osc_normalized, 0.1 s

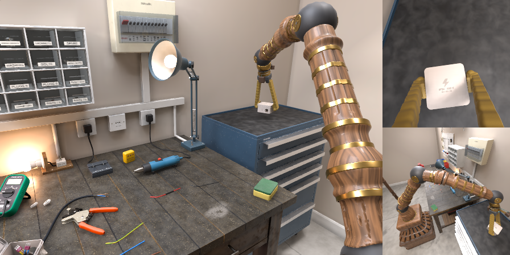R 887 -658 1036, 10 -35 -93, -95 -31 1, 94. Camera -90 569 1401, 78 -53 -32, -56 -83 0

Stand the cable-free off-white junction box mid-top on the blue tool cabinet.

[0.014, -0.033, -0.059, -0.007, 0.001, -0.008, -0.26]
